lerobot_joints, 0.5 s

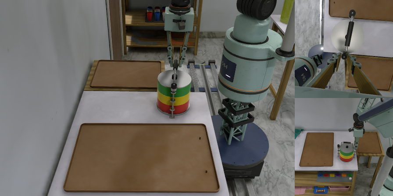R joints -10 22 140 0 18 -53, 500 78 192, 0 0 -100, 89 -45 0, 26. Torso joints 149. Base. Camera 1088 1148 867, -31 -75 -59, -92 38 0
{"j1.pos": -9.5, "j2.pos": 22.0, "j3.pos": 139.7, "j4.pos": -0.1, "j5.pos": 18.1, "j6.pos": -53.5, "grip.pos": 15, "t1.pos": 149.3, "forward.pos": 0.0, "left.pos": 0.0, "turn_left.pos": 0.0}

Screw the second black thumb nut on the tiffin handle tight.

{"j1.pos": -9.8, "j2.pos": 22.3, "j3.pos": 139.1, "j4.pos": 0.0, "j5.pos": 18.7, "j6.pos": -53.1, "grip.pos": 15, "t1.pos": 149.3, "forward.pos": -0.1, "left.pos": -0.2, "turn_left.pos": 0.0}
